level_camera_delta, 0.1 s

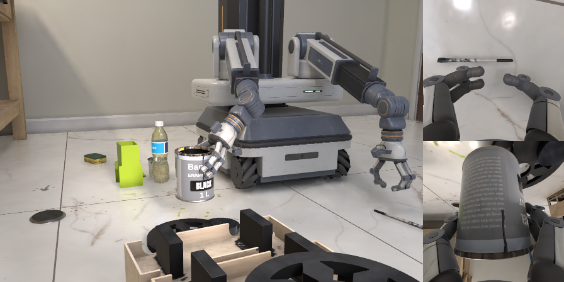R -42 282 1048, -65 67 -36, 49 1 -87, 101, tips 0 -62 146, 12 57 147, -12 56 147. L 533 369 1098, 2 100 -8, -45 8 89, 29, tips 0 24 130, 12 -22 131, -12 -22 131. Camera 454, 0 20 98, 100 0 0

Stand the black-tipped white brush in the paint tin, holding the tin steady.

R544499484499483500485t500533500i500477500m500477500 L499500502501518499499t500500500i500500500m500500500
